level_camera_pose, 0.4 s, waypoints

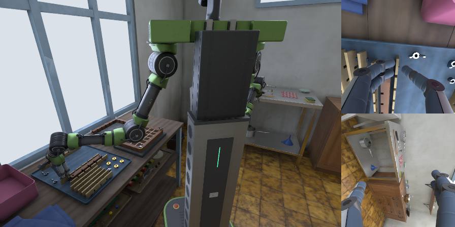R 726 414 1351, 60 28 75, 17 -96 21, 126, tips 0 -75 146, 12 74 147, -12 74 147. L -578 660 705, -1 100 0, -90 0 43, 13, tips 0 16 145, 12 -15 147, -12 -15 147. Base. Camera 721, 0 40 92, 100 1 0
R681604588560528575517404521126t500500500i500500500m500500500 L356665426499600500410500543013t500500500i500500500m500500500 B500500500

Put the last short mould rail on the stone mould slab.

L356673427500600500410500543014
